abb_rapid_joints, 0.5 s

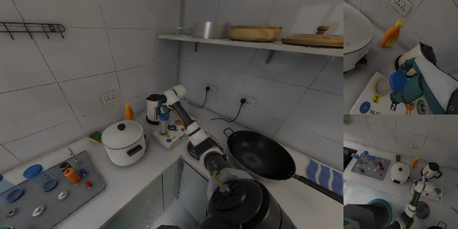R joints 36 43 88 42 -86 0, 550 -486 999, -1 0 -100, 100 -3 -1, 56, tips 15 11 124, 24 82 125, 7 83 125, -10 40 65, -21 39 58. Torso joints 347. Base. Head -45 34. Camera 72 -69 1465, 57 -59 -58, -71 -71 2
MoveAbsJ [36.2,42.5,88.1,41.6,-86.3,-0.1], vmax, fine, tool0;
g_MoveTo 56.3;
Set_thumb [15.2,11.3,124.4];
Set_index [23.6,82.5,125.3];
Set_middle [6.6,82.7,125.4];
Set_ring [-10.0,39.7,64.9];
Set_little [-21.4,39.3,58.4];
Set_torso [347.3];
Set_base [0.0,0.0,0.0];
Set_head [-45.1,33.9];

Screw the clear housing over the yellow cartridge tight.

MoveAbsJ [54.8,41.3,60.3,61.6,-99.8,-55.5], vmax, fine, tool0;
g_MoveTo 56.1;
Set_thumb [15.4,11.6,124.4];
Set_index [23.6,82.3,125.3];
Set_ring [-10.0,39.6,65.1];
Set_little [-21.3,39.3,59.6];
Set_head [-45.0,33.9];
